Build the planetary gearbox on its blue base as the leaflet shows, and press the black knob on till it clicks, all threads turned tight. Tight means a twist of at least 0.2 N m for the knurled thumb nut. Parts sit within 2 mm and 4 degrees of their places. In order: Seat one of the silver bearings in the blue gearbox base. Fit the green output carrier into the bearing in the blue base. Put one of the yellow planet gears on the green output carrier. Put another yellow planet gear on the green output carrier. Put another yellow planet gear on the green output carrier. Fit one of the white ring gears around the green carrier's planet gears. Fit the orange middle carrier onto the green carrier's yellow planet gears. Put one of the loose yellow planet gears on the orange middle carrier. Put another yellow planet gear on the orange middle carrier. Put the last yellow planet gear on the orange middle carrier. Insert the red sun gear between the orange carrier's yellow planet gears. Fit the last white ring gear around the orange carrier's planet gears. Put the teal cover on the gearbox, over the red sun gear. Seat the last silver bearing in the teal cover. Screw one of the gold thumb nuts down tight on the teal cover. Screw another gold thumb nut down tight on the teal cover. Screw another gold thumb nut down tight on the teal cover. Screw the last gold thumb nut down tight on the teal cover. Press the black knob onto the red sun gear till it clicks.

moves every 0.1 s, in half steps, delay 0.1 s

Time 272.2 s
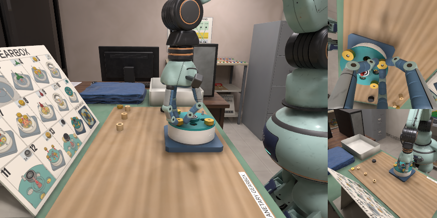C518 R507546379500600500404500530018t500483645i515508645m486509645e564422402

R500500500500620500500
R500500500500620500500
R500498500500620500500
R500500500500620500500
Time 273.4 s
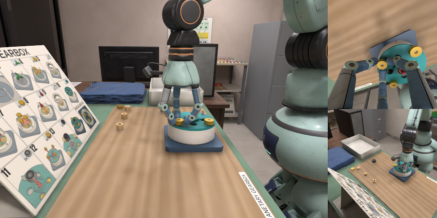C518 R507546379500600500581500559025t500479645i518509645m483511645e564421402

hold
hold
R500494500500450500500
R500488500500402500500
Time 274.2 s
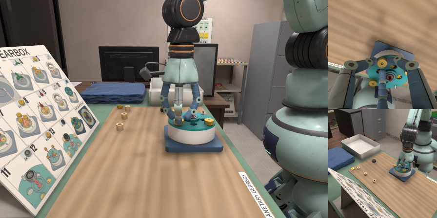C518 R507544379500600500503500600028t500478646i519510646m481511646e565421403

R500500500500380500500
R500500500498380499500m499501500
R500500500498382499500t500499500
R500500500500380500500
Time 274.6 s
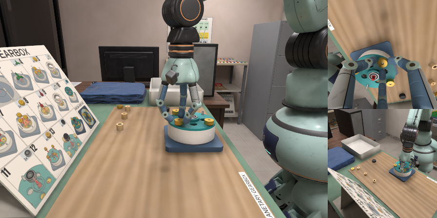C518 R507544379500600500417500556031t500477646i520512646m480512646e565421403

R500500500500380500500
R500500500500382500500
R500500500500382500500
R500500500500382500500
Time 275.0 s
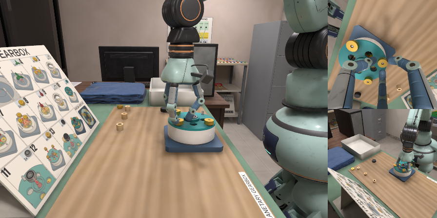C518 R507544380500600500402500481032t500476646i520512646m479512646e565421403

R500500500500380500500
R500500500500378500500
R500500500500380500500
R500500500500382500500
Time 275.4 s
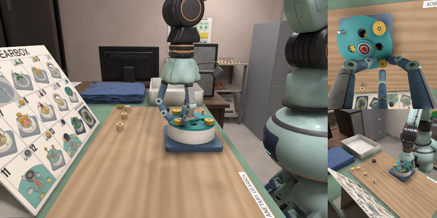C518 R507544380500600500455500411032t500476646i520512646m479512646e565421403

R500500500500382500500
R500500500500380500500
R500500500500380500500
R500502500500380500500
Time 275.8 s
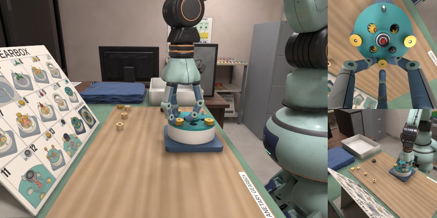C518 R507544379500600500541500409032t500476646i520512646m479512646e565421403

R500504500500382500500
R500506500500380500500t500505500i497498500m503498500
R500506500500378500500
R500504500500388500500i496498500m503498500
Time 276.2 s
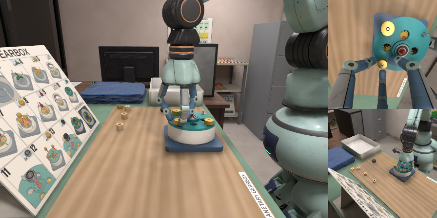C518 R507545379500600500597500474029t500478646i519511646m480512646e564421403

R500502500500430500500t500504500i496498500m504498500
R500502500500474500500t500499500i497498500m504498500
Rt500504498i496497498m504497498
Rt500511494i487492492m513492492
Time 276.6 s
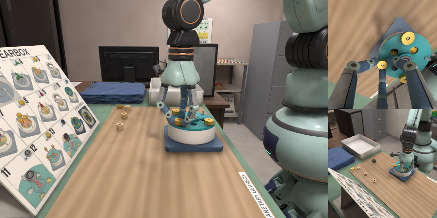C518 R507546379500600500598500517023t500480647i516510647m483510647e564421402

R500500500498510499500t500519490i479487486m521488486
R500500500500548500500t500522488i474485482m525486482
R500498500500590500500
R500498500500610500500m524485483
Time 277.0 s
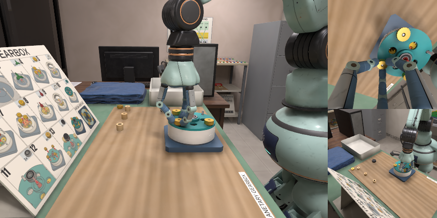C518 R507546379500600500600500493018t500483645i515508645m485509645e564421402

R500498500500616500500
R500498500500616500500
R500498500500616500500
R500498500500616500500
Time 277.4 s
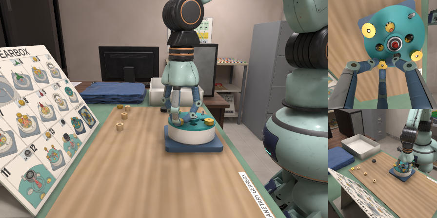C518 R507546379500600500560500420018t500483645i515508645m485509645e564421402

R500498500500616500500
R500498500501614498500
R500498500501614498500
R500498500500614500500
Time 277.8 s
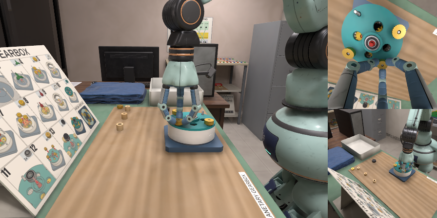C518 R507546379500600500479500402018t500483645i515508645m485509645e564421402

R500498500500614500500
R500498500500614500500
R499498502500616500500
R499498502500614500500
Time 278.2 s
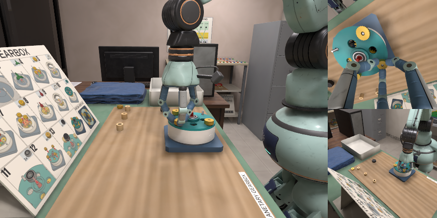C518 R507546379500600500412500452018t500483645i515508645m485509645e564422402

R499498502500610500500
R500498500500588500500
R500498500500566500500
R500498500500556500500
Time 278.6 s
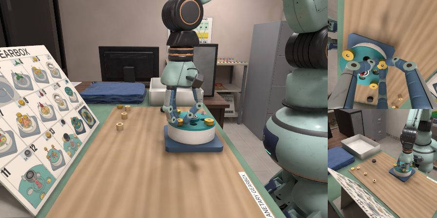C518 R507546379500600500403500523018t500483645i515508645m485509645e563422402

R500498500500554500500
R499498502500552500500
R499498502500552500500
R500498500500554500500
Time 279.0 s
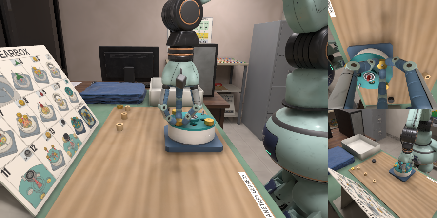C518 R507546379500600500419500559018t500483645i515508645m485509645e563422402

R500498500500552500500
R500498500500552500500
R500498500500554500500
R500498500500554500500i474487482m523484484
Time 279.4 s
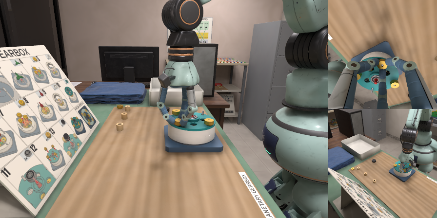C518 R507546379500600499448501586018t500483645i515508645m486509645e563422402

R500498500501552498500
R500498500501552498500
R500498500502550501500
R500498500502540501500i473489482m521482484
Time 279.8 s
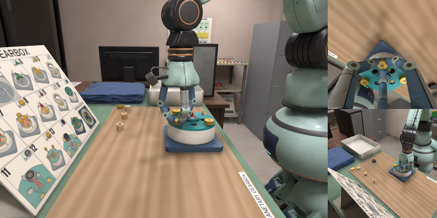C518 R507546379501600500485500599019t500483645i516506645m486511645e563422402

R502498501500526500500i473491483m521479484
R502498501500518500500
R502498501500518500500i472494483m519477483
R502498501500518500500
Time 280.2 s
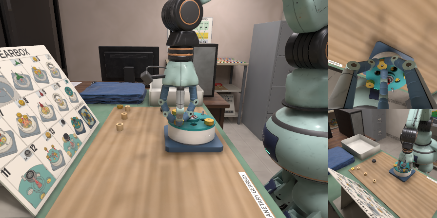C518 R507546379500600500505500600018t500483645i516504645m487512645e563422402

R502498501500518500500i471495483m519476483
R502498501500518500500
R502498501500518500500t501521489i470496483m518475483
R500498500500520500500
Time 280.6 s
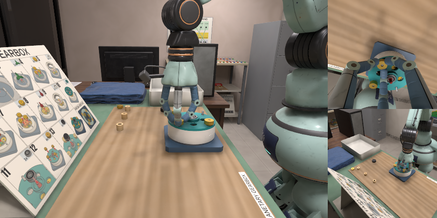C518 R507546379500600500517500598018t500483645i515506645m487511645e563422402

R500498500500520500500
R500498500500518500500
R500500500500494500500
Rt501521488i472491482m522481482
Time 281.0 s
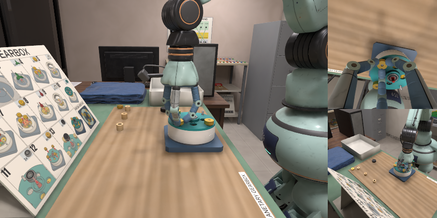C518 R507546379500600500528500596018t500483646i514508645m484507645e564421402

hold
hold
Ri474489483m523483483
R500500500500506500500t501526484i468485476m529480476
R500500500500518500500t501528482i467484473m531479473
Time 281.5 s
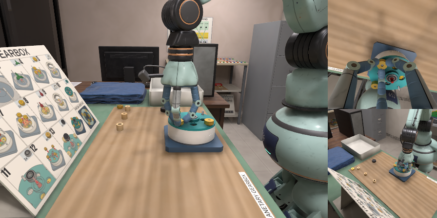C518 R507546379500600500523500597018t500483645i513509645m484507645e563422402

R500500500500526500500
R500498500500528500500i466484473
R500498500500524500500
R500500500500514500500
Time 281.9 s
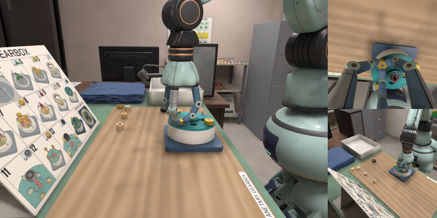C518 R507546379500600500540500592018t500483645i515508645m485509645e564422402

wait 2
Rt500516492i478491488m518486488
Rt500502499i497499499m502498499
Rt500498500i501501500m498501500
R499500502t500496500i503502500m496501500
